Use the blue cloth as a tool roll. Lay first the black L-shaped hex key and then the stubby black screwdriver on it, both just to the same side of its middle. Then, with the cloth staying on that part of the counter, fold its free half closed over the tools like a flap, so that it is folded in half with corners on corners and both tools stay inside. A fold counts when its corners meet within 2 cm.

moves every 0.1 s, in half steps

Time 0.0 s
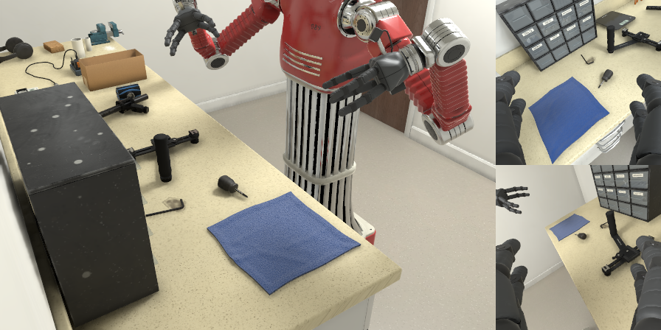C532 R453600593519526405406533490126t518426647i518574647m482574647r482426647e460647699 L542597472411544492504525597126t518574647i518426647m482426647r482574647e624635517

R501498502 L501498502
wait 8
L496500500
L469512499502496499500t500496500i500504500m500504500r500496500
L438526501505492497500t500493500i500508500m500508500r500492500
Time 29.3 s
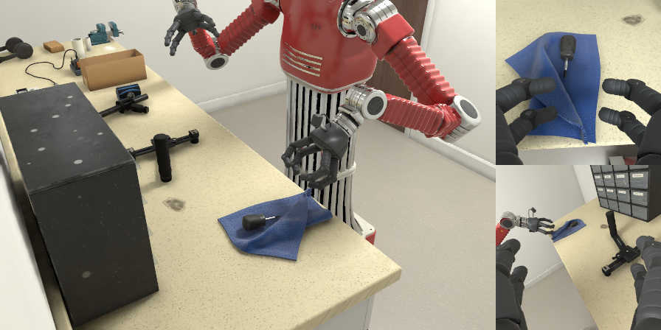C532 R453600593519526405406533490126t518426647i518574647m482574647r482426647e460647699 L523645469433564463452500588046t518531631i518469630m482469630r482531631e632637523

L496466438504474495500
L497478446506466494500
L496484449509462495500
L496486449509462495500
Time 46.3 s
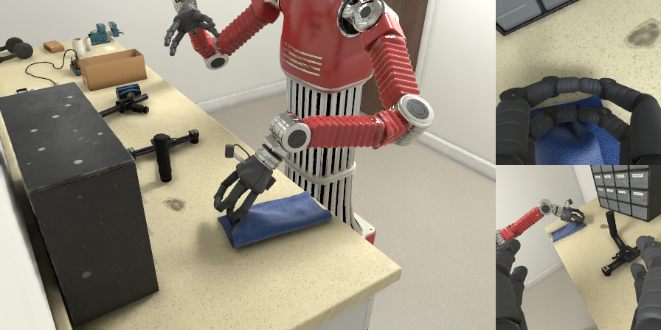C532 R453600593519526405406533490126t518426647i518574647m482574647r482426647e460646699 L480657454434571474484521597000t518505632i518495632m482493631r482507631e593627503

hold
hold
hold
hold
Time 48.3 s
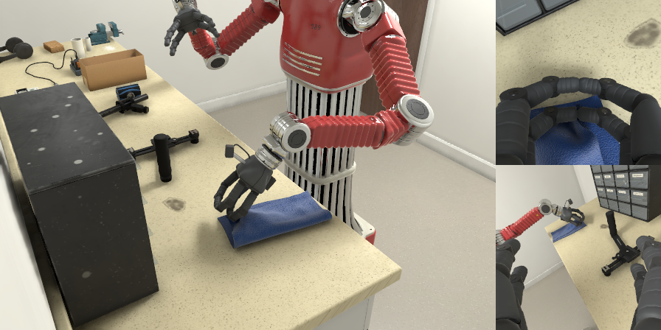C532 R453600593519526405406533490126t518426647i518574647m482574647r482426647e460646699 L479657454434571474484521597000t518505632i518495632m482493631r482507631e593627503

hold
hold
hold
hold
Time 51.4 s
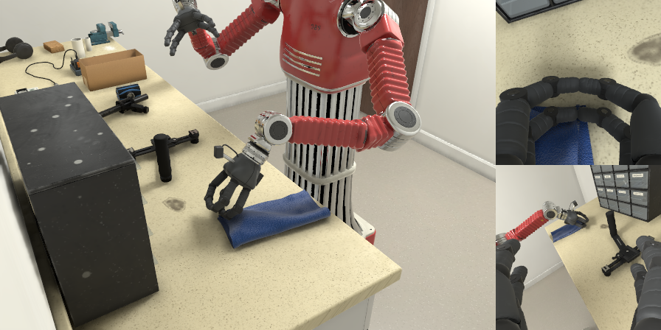C532 R453600593519526405406533490126t518426647i518574647m482574647r482426647e459647699 L475660457441570460464521591000t518505632i518495632m482493631r482507631e587632505

hold
hold
hold
hold
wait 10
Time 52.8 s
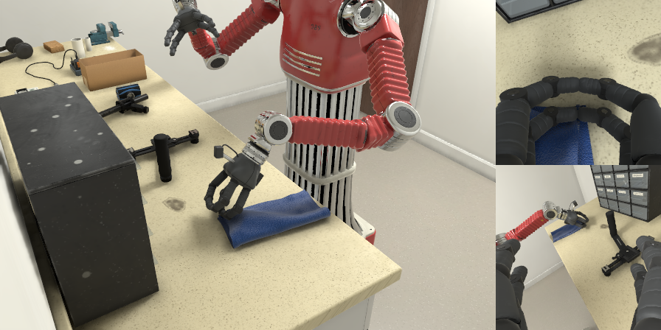C532 R453600593519526405406533490126t518426647i518574647m482574647r482426647e459647699 L475660457441570460464521591000t518505632i518495632m482493631r482507631e587632505

hold
hold
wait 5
L500500507505500504500t500488490i500520484m500519486r500481486
L496502514510500506500t500498495i500507492m500507493r500493493
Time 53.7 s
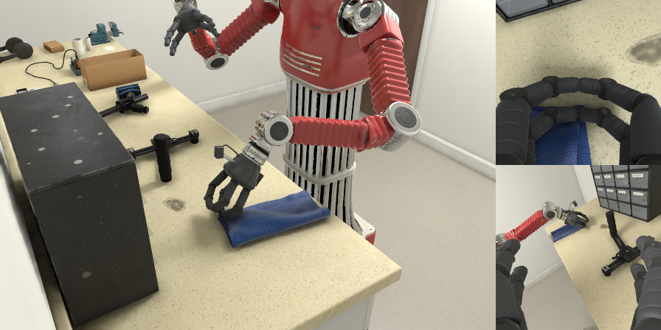C532 R453600593519526405406533490126t518426647i518574647m482574647r482426647e459647699 L475661458440570462464518591000t518505631i518495632m482493631r482507631e587632506

L493502516510500506500t500512499i500489498m500491499r500510499
L491502517510500506500t500518501i500481499m500484500r500517500
L491502517510500506500m500482501r500518501
L494498517510500506500m500489501r500511501
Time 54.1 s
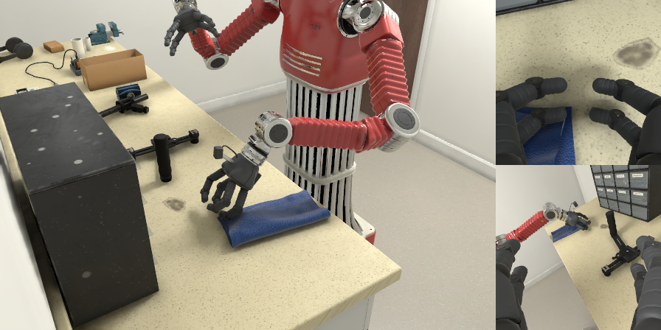C532 R453600593519526405406533490126t518426647i518574647m482574647r482426647e459647699 L473662461438571467463511592025t518521632i518481630m482480630r482520630e587634506

L495496515510500506500t500503500m500496500r500504500
L495494515510502506500
L495476512t500500499
L501454509501500502500
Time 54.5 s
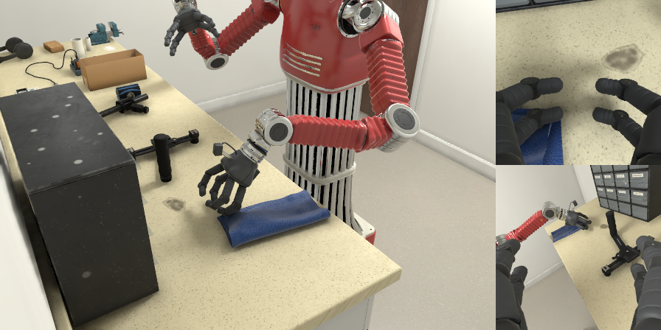C532 R453600593519526405406533490126t518426647i518574647m482574647r482426647e459647699 L472660464435571472464504593032t518524631i518476630m482475630r482524631e586634506

L519432505501498502500
L541422506501496502500
L568428505501494502500
L588440504500494504500e586466492
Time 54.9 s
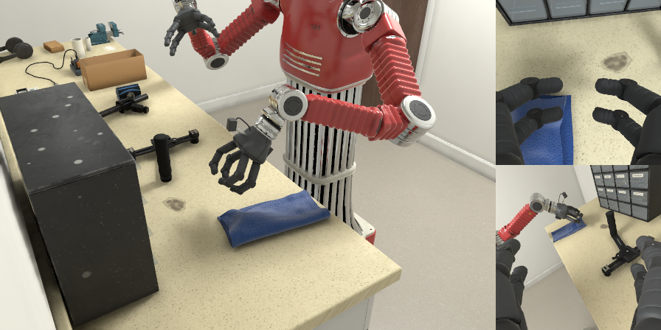C532 R453600593519526405406533490126t518426647i518574647m482574647r482426647e459647699 L482644465435569470460503592031t518524631i518476630m482475630r482524631e594628503

L597446508500494504500e602458496
L596448514502494503500e603444498
L581452520501494502500e591438500
L566458522501496502500e576438504
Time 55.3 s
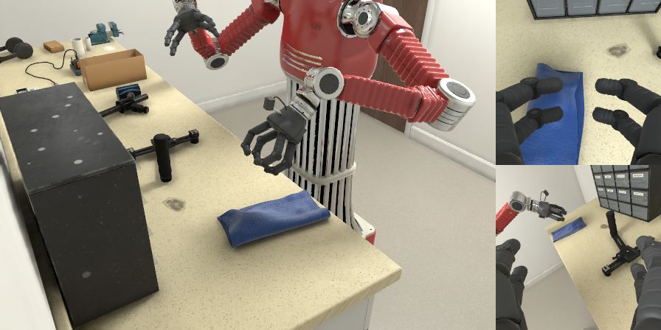C532 R453600593519526405406533490126t518426647i518574647m482574647r482426647e459647699 L500634468434568467456502590031t518524631i518476630m482475630r482524631e615617503

L557462522501496502500e564456511
L558460524e551490519
L557460527501498502500e540518525
L542474517e525520520
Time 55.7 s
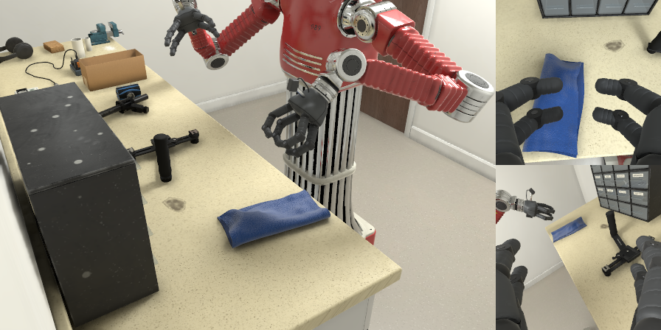C532 R453600593519526405406533490126t518426647i518574647m482574647r482426647e459647699 L512626474434567466455500589031t518524631i518476630m482475630r482524631e627613507

L520488507
hold
L500498500
hold
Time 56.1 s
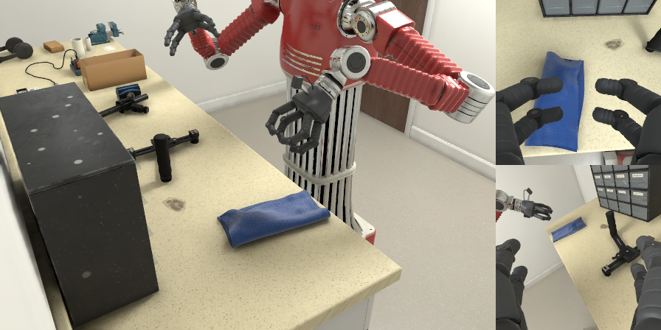C532 R453600593519526405406533490126t518426647i518574647m482574647r482426647e459647699 L513625474434567466454500589031t518524631i518476630m482475630r482524631e628614508

hold
hold
hold
hold
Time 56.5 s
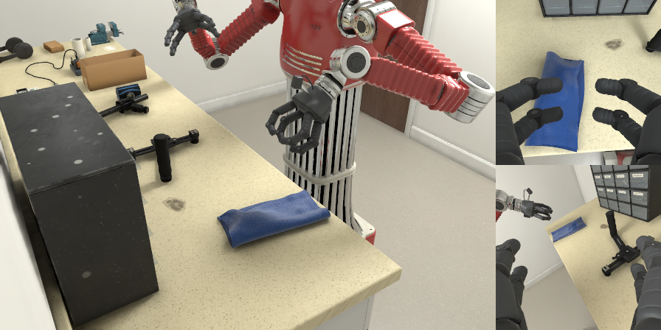C532 R453600593519526405406533490126t518426647i518574647m482574647r482426647e459647699 L513625474434567466454500589031t518524631i518476630m482475630r482524631e628614508

hold
hold
hold
hold
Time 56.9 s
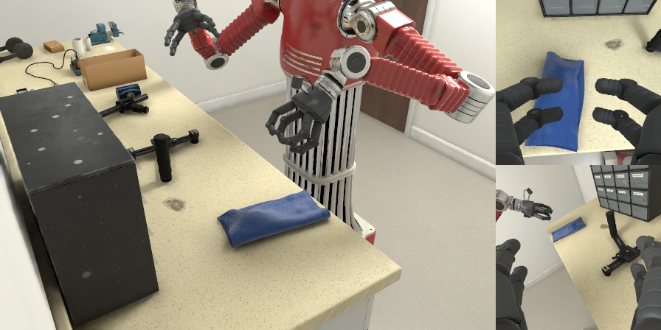C532 R453600593519526405406533490126t518426647i518574647m482574647r482426647e459647699 L513625474434567466454500589031t518524631i518476630m482475630r482524631e628614508

done
